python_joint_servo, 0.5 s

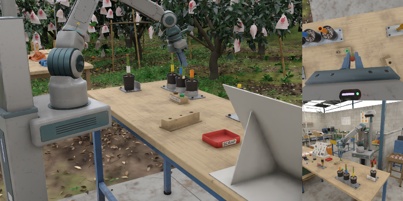R joints -36 37 -54 101 -139 -40 -19, 636 -44 206, 33 -10 -94, -27 -96 1, 12. Torso joints 545. Base. Camera -485 -1195 480, 60 75 -27, 78 -63 -2
arm.servo_j([-0.630, 0.647, -0.938, 1.766, -2.420, -0.702, -0.336])
arm.gripper.move(0.012)
torso.move(0.545)
base.move(0.000, 0.000, 0.000)

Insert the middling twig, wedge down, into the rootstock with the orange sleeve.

arm.servo_j([-0.546, 0.814, -0.853, 1.341, -2.422, -0.912, -0.312])
arm.gripper.move(0.010)
